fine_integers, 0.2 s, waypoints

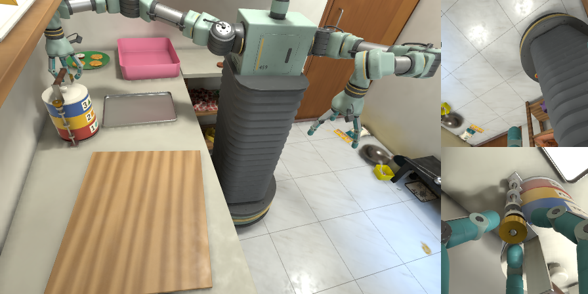R 10 -810 208, 0 0 -100, 92 40 0, 39, tips 0 -25 145, 24 13 146, -25 15 146. L 439 113 237, 0 0 -100, 0 -100 0, 142, tips 0 82 147, 71 -41 147, -71 -41 147. Base. Camera 987 -434 732, -70 20 -69, 18 98 10
1046,-80973,20809,17231,26252,-42,3864,0,-2516,14499,2396,1287,14606,-2544,1512,14637,43851,11347,23727,-31396,0,35,14210,0,8201,14657,7110,-4104,14653,-7109,-4102,14653,0,0,0

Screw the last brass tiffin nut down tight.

1037,-80909,20796,16302,26846,-52,4378,0,-3025,14624,2561,1477,14651,-2559,1540,14636,43820,11361,23735,-31398,-1,14,14210,0,8202,14656,7110,-4104,14653,-7110,-4103,14653,-12,-9,1
